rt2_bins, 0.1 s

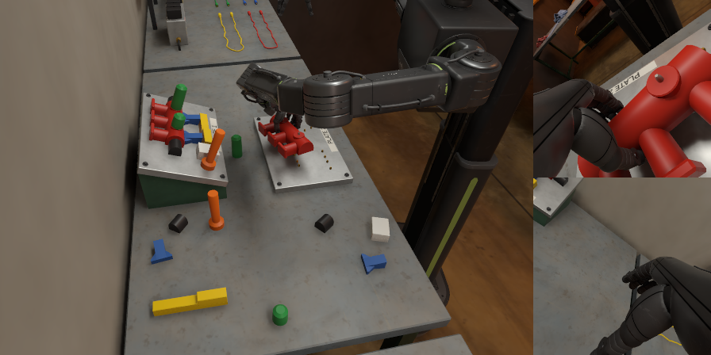R 411 -340 276, 0 0 -100, 100 0 0, 81, tips 13 -10 103, 18 89 104, 3 90 105, -11 90 102, -24 88 86. L 436 27 79, 0 -1 -100, 89 46 0, 42, tips 12 -11 105, 18 -66 105, 3 -66 105, -10 -66 102, -24 -62 92. Base. Camera 473 950 749, 2 -73 -68, -100 -3 0

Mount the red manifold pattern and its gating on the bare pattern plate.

0 128 128 128 128 128 128 0 128 128 128 128 128 128 128 128 128 128 128 128 128 128 128 127 121 124 127 129 117 171 128 128 128 128 128 128 128 128 128 128 128 128 128 128 128 128 128 128
